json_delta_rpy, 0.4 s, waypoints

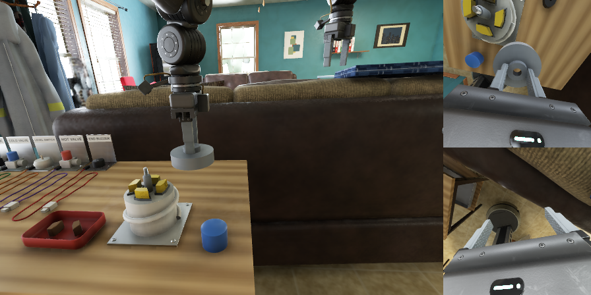R 487 -334 315, 0 0 -100, 0 -100 0, 110. L 524 253 151, 0 0 -100, 74 -68 0, 39. Camera 105 500 311, 74 -59 -33, -64 -77 -5

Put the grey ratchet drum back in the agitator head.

{"right": {"position": {"x": -0.4, "y": -0.6, "z": 0.3}}, "left": {"position": {"x": -3.1, "y": 86.0, "z": 41.3}, "rotation": {"roll": 0.0, "pitch": 0.1, "yaw": 0.0}, "grip": 0.00}}
